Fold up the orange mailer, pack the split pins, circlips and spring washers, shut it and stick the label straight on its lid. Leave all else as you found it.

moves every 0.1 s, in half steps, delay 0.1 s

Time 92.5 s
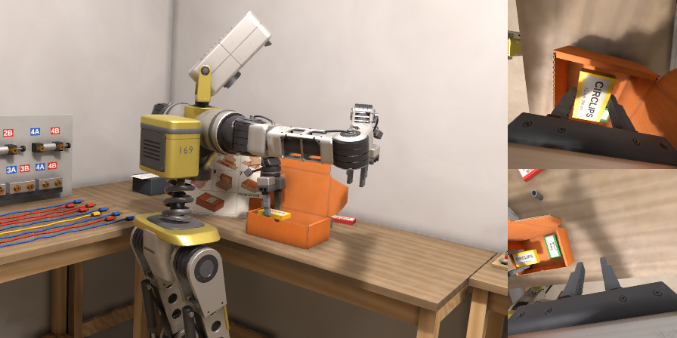C510 R583579658505598521583508445030e562543579 L525625706511599492556500583056e470572762

L501548504
L498518504
hold
hold
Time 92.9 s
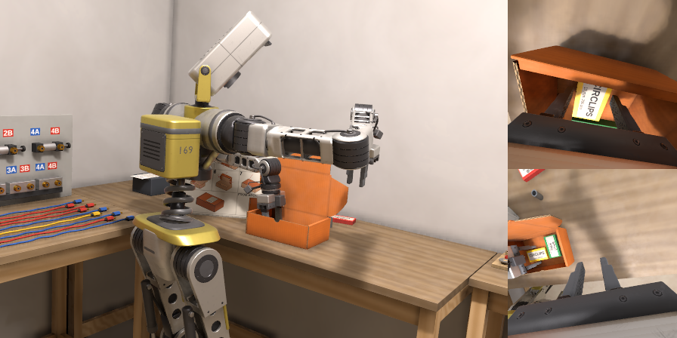C510 R583579658505598521583508444030e562543579 L526633706512599493556499583068e469575762

hold
L497446502500498500500
L489394506
L478374517502494499500
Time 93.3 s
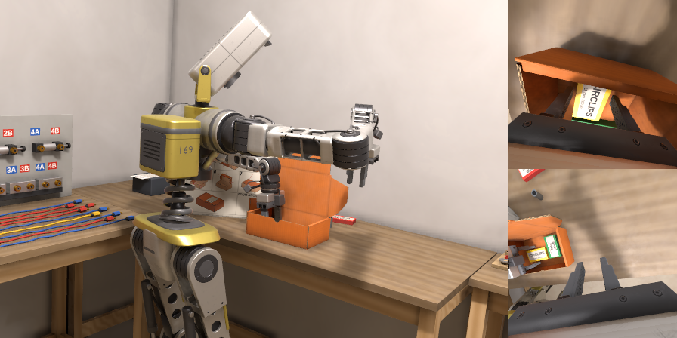C510 R583579658504598521583508444030e562543579 L525626706512599493556499583068e469570764

L463382531504488499500
L448392548506482498500
L438406564506476498500
L432418576508472497500
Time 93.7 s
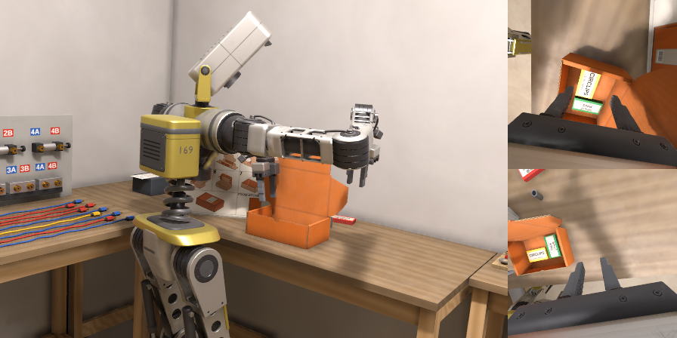C510 R583579658504598522583508445030e562543579 L516602714515599497547496588068e461559772

L428426584508470497500
L429432588506468495500
L430434592506468495503
L434436597505468496500
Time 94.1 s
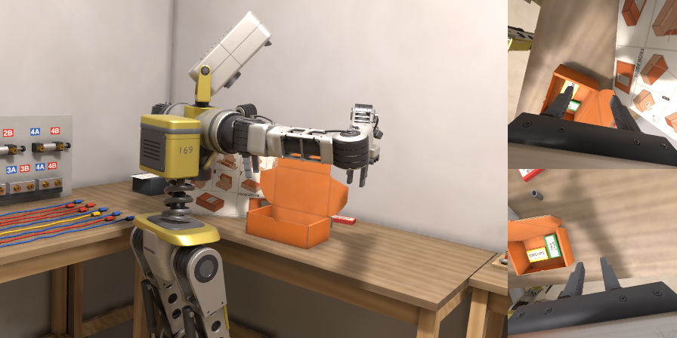C510 R583579658504598522583508445030e562543579 L502586732518598505526490596068e441550780

L436438600504468495500
L437442602502468493500
L439444604502468493500
L440448605501468494500e397478481
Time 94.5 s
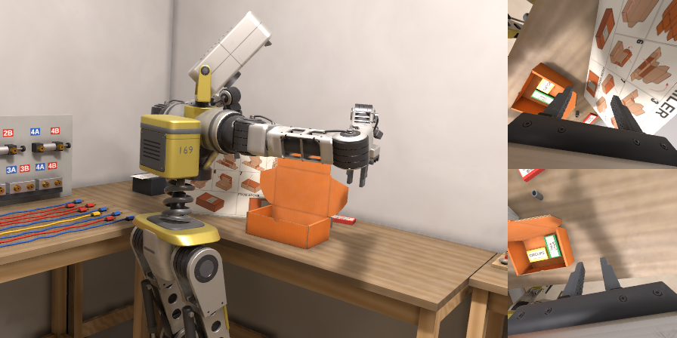C510 R583579658504598522583508445030e562543579 L488573753521597512503487599071e416545780

L441452607501468494504e408480473
L440458608501468494500
L439464611501466494500
L439472614502466493500
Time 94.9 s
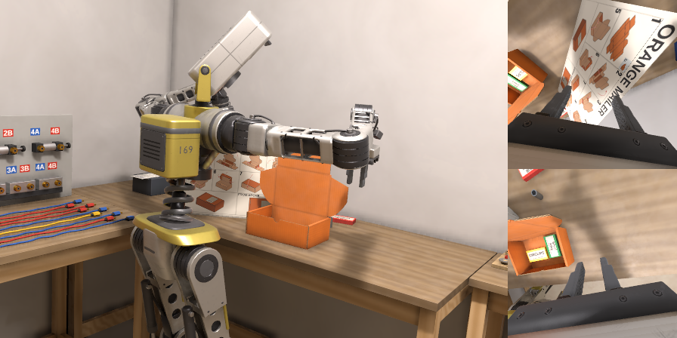C510 R583579658505598522583508444030e562543579 L476563776522596517479488597075e398542774

L437484615501466492500
L436498613501466492500
L436512613502466493504
L438530609502468493500
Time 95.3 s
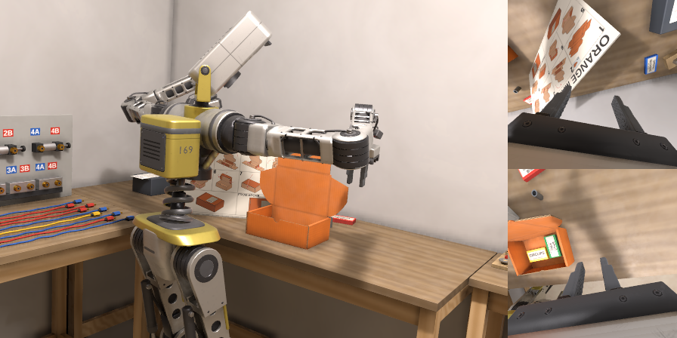C510 R583579658505598522583508445030e562543579 L462561800523595523454490588075e388542769

L439548604502470493500
L441562599505470494500
L444574594505472494500
L448582586505476494500
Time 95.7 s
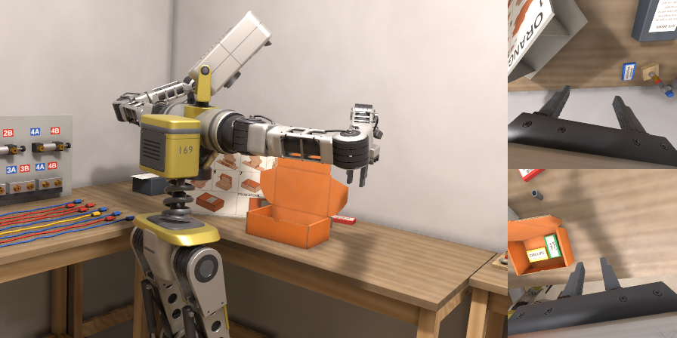C510 R583579658505598522583508445030e562543579 L449571822522593529435491576079e382542765

L448588583507478492500
L451592581507478492500
L455596578505480494500
L462598578505482494500
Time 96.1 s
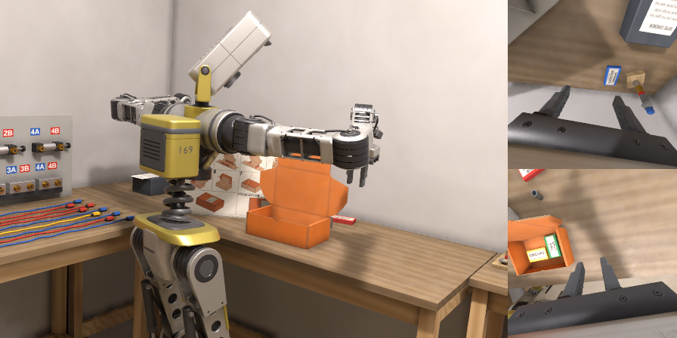C510 R583579658505598522583508445030e562543579 L438590840521591536423493564079e382543765

L470600579505484494500
L483602579504488495500
L495598575e572542540
L504564548502498499500e554528527
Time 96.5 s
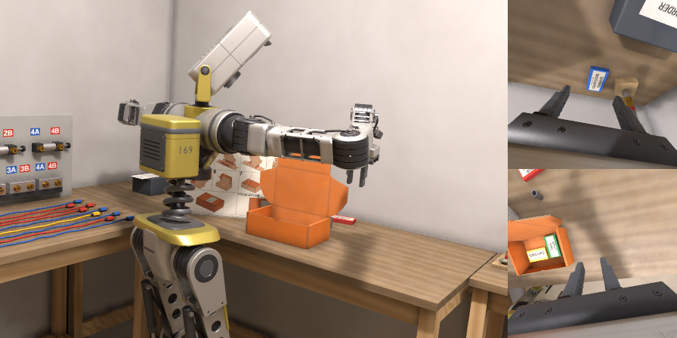C510 R583579658505598522583508444030e562543579 L432610857521589540417494555079e393550772

L506522518
hold
hold
hold
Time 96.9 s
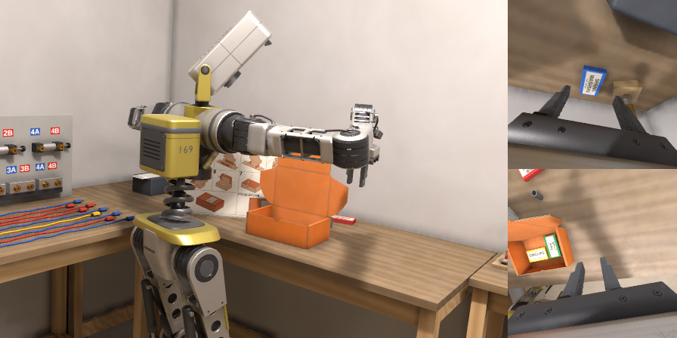C510 R583579658505598522583508444030e562542579 L432615861521589541416494555079e396551773

hold
hold
L509540518
L514580535500500500494
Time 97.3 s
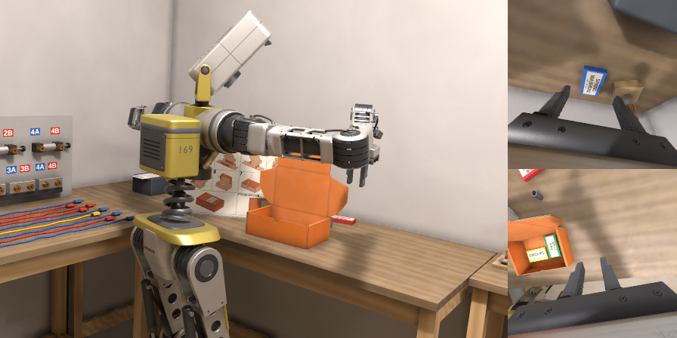C510 R583579658505598522583508445030e562542579 L432618863521589541416494555079e398553774

L512592529
L505574514
L501542504
hold
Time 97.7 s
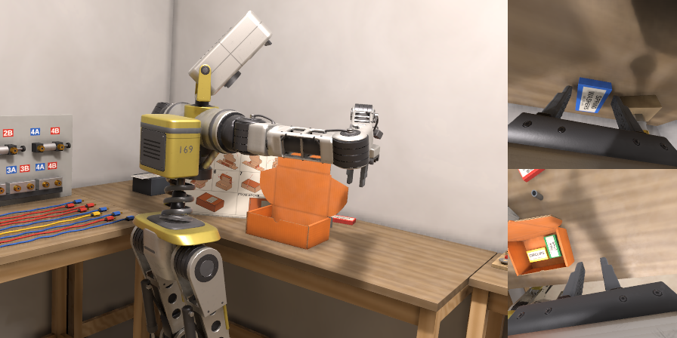C510 R583579658505598521583508444030e562542579 L434633867521589541417495555073e411562777

hold
L500500500500500500480
hold
hold
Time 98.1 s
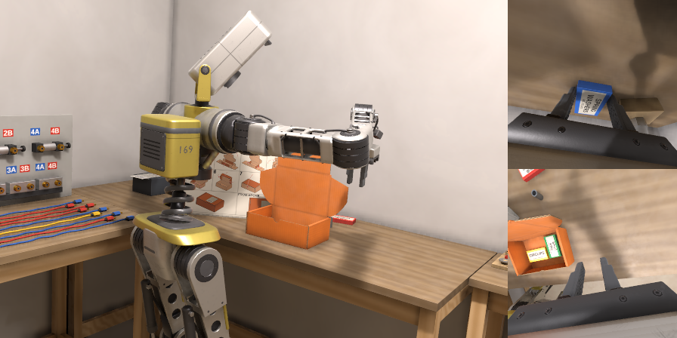C510 R583579658505598521583508444030e562542579 L434634867521589541417494555056e412562777

hold
L500500500500500500496
hold
L500496497
L501474492
L499450486
L495438481
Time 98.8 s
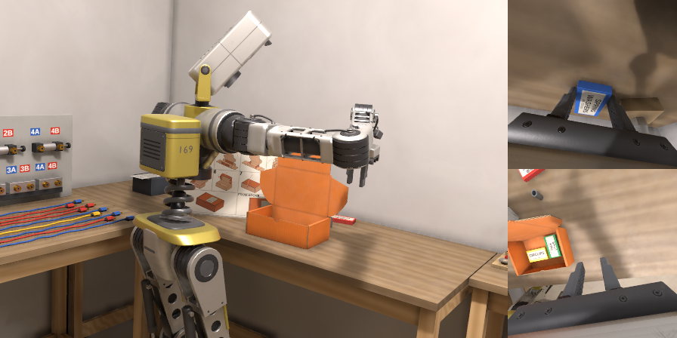C510 R583579659505598521583508444030e562542579 L434630866521589541417494555056e406559776

L497440480
L499462488
hold
hold
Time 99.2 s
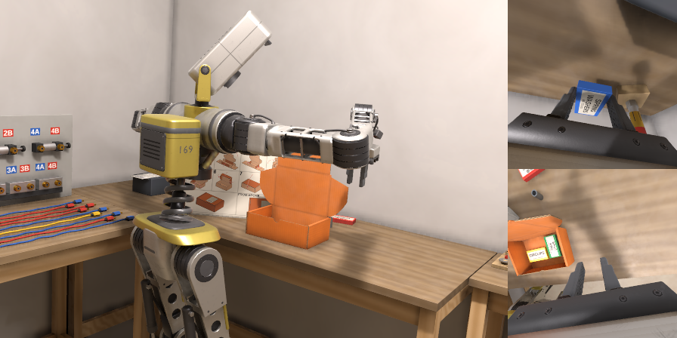C510 R583579658505598521583508444030e562542579 L434621862521589541417494555056e399554774

hold
L521458468499500498500
L544418436496502498500
L553398421496504498500
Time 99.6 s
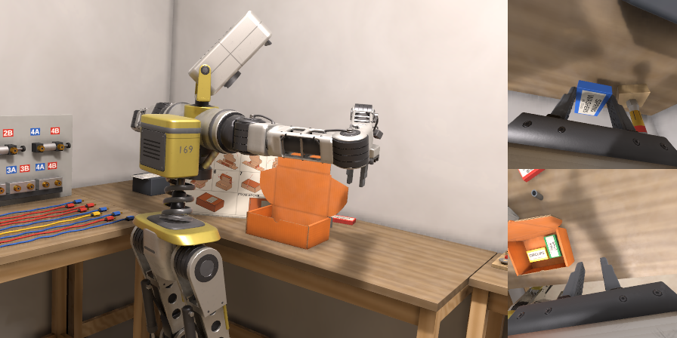C510 R583579659505598521583508444030e562542579 L437615858521589540417495555056e393550772

L554402420496504498500
L554404420495504496500
L553406418495504496500
L555406417495504496500
